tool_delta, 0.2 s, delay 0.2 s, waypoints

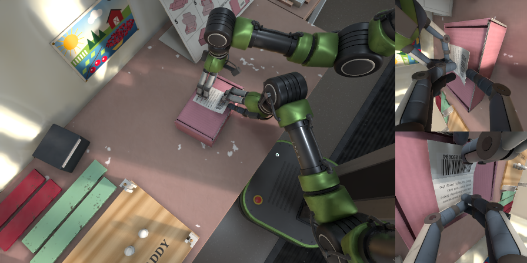R -2 744 381, -30 78 -55, -37 -62 -69, 0, tips 0 4 142, 12 9 147, -12 9 147. L 74 720 335, -66 64 39, 56 77 -32, 17, tips 0 17 145, 12 -17 146, -12 -17 147. Base. Camera 826, -3 95 32, 100 3 0

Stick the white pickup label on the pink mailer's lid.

R500497505501501501500t500499501i500493498m500494498 L500502498501500500501t500500500i500500500m500499500 B500501500
